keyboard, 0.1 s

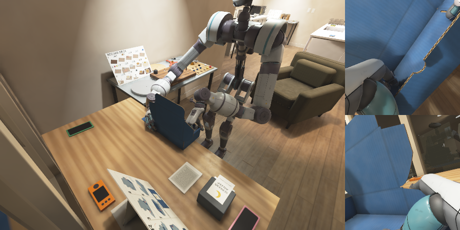R -64 740 817, 56 51 -65, -56 -36 -75, 66, tips 46 21 152, 30 108 154, 6 105 154. L 176 728 742, 30 91 -29, 70 0 72, 86, tips 22 13 152, 20 -131 152, 8 -54 93. Base. Camera 751, 2 62 79, 100 -4 0

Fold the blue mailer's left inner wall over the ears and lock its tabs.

R> z10
